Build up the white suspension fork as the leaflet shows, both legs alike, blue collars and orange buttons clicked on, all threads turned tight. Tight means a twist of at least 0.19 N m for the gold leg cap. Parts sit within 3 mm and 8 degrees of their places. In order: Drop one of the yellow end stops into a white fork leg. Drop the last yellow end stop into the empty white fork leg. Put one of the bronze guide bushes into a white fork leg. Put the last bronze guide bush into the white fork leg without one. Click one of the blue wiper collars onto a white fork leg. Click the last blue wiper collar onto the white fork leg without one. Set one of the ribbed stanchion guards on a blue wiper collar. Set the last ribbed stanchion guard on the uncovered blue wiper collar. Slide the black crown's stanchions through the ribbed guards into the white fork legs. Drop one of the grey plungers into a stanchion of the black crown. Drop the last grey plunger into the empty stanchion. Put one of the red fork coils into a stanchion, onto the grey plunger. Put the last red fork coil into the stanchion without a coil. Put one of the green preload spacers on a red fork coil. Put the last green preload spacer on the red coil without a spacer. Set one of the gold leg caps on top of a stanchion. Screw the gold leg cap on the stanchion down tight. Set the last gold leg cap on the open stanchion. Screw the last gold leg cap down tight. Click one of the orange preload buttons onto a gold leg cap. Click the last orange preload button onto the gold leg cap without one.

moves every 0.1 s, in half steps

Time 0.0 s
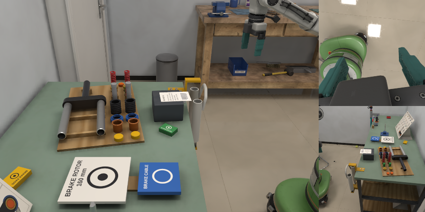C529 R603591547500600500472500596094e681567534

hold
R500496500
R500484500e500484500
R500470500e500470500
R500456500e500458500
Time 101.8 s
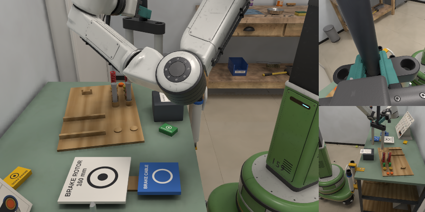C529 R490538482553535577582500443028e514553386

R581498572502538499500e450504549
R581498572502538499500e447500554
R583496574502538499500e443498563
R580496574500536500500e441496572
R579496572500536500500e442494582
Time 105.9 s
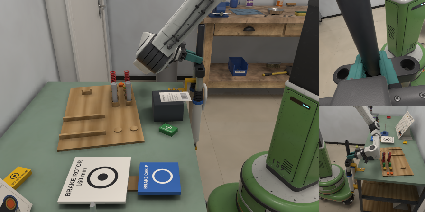C529 R547596534594533501502500400028e499562452

R500550500e512508511
R500540500e511506509
R500528500e509504508
R500514500e504502505
hold
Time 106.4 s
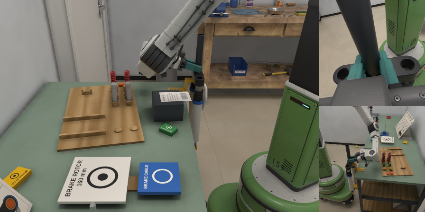C529 R547606534594533501501500400028e501563454

hold
hold
R500502500500500500517
hold
hold
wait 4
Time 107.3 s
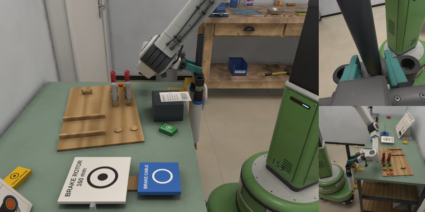C529 R547606534594533501502500400045e501563454

hold
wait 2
R470488499
R441472499
R439442500
R456418498500498503488e463472485
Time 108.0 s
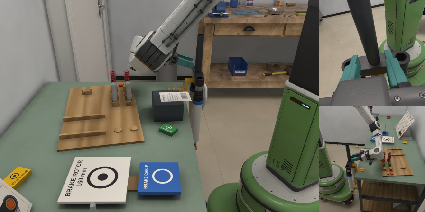C529 R537597534594533502502500400045e497560454

R461414492495492507500e460470463
R453428482491484514500
R446458475488478516500
R441484472484474519500
R437502470484472522500
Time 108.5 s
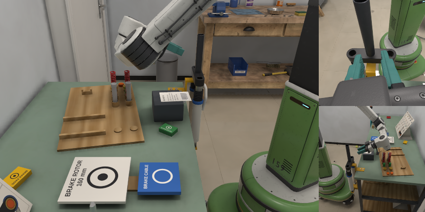C529 R523585528587547514521491403033e489554440

R434504470484474522500e480476440
R434504470486474520500e481474445
R434506470486472520500e483474446
R434506470484472522500
R433504468484474522500
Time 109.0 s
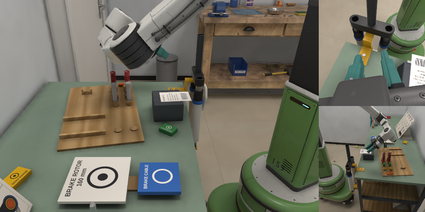C529 R507587521572564526545485412033e485548425

R433504468484474522500
R433504468484472522500
R433504468484472522500e487466458
R433504465484472522500e487464461
R433504465484472522500e490466464
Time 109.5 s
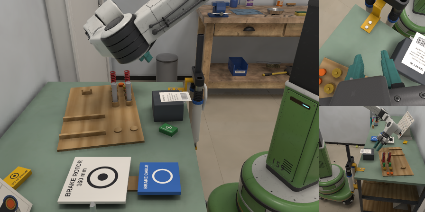C529 R487588511548582531571485431033e482540414

R431502467484474522500e491468468
R431502467484474522500e491466474
R433502465484472522500e491466474
R432502464484472522500
R432504464486474523500
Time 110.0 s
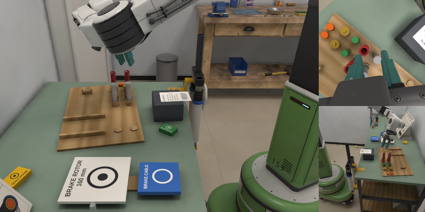C529 R469589501523593528588492453033e480531407

R433514465486474523500
R439528466486474520500
R459546477491482514500
R481556490495492507500e504512505
R496540498e502510506
